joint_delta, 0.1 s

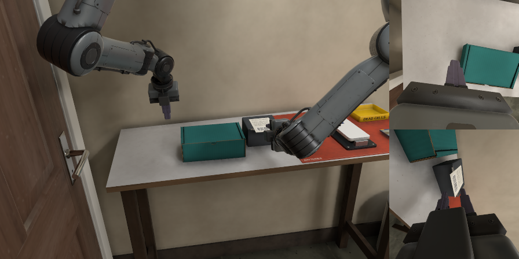R joints -18 2 -65 55 71 11 -54, 232 -68 96, 94 -6 -34, 34 -2 94, 30. L joints -21 36 -18 110 -26 -55 -125, 335 267 158, 34 -3 -94, -9 -100 0, 0. Torso joints 752. Base. Camera -668 272 565, 90 -9 -43, -13 -99 -7

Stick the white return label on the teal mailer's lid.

R518500508497483490498500 B500500500
